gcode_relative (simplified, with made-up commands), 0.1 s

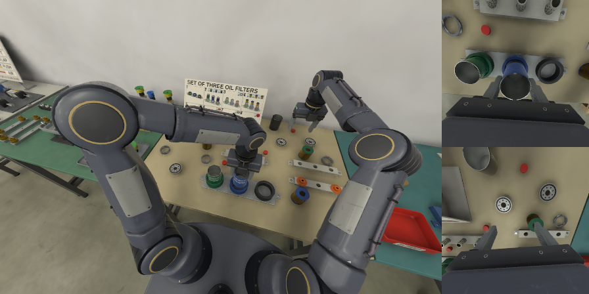R 631 -209 151, 0 0 -100, 9 -100 0, 81. L 343 15 114, 0 0 -100, 0 -100 0, 57. Base. Camera 48 19 621, 62 16 -77, 25 -97 0

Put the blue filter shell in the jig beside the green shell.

T2 G91 G1 X0.6 Y0.7 Z-4.9 A0.0 B0.0 C0.0 S49.0
